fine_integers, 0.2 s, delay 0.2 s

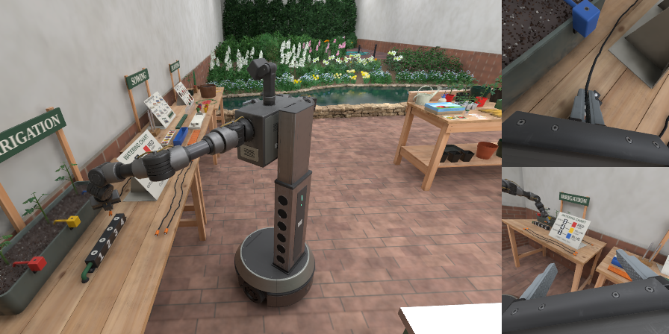R 511 -377 285, 35 93 -9, 86 -28 43, 110. L 430 756 102, 54 -18 -82, -33 -94 -1, 5. Base. Camera -710 1071 831, 56 -67 -48, -78 -63 -3
51142,-37737,28451,-13580,-14778,-16973,11000,43040,75560,10197,28682,-4881,9049,507,0,0,0

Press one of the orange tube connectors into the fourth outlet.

51114,-37767,28453,-13581,-14776,-16971,11000,36926,71850,9269,26849,-8967,8461,0,1,-1,0
